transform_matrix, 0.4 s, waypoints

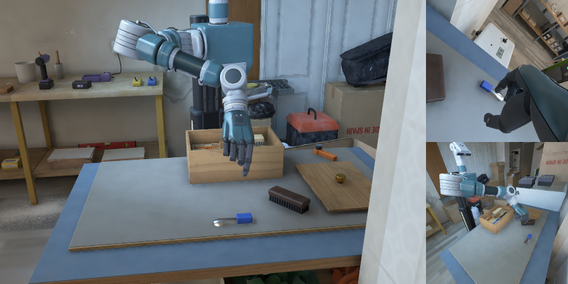R 650 -183 127, -1 -4 -100, 96 -27 0, 27, tips 15 18 124, 15 76 125, 6 43 74, -10 40 65, -21 40 59. Base. Camera 1492 -586 557, -87 33 -36, 36 93 -2
matrix: 0.271 0.963 -0.013 0.650 0.962 -0.271 -0.035 -0.183 -0.038 -0.002 -0.999 0.127; gripper: 0.027; thumb: 0.015 0.018 0.124; index: 0.015 0.076 0.125; middle: 0.006 0.043 0.074; ring: -0.010 0.040 0.065; little: -0.021 0.040 0.059
base: 0.000 0.000 0.000

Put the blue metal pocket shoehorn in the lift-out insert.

matrix: 0.273 0.961 0.047 0.721 0.962 -0.273 -0.012 -0.226 0.001 0.049 -0.999 0.057; index: 0.015 0.075 0.125; ring: -0.010 0.040 0.066; little: -0.021 0.039 0.060
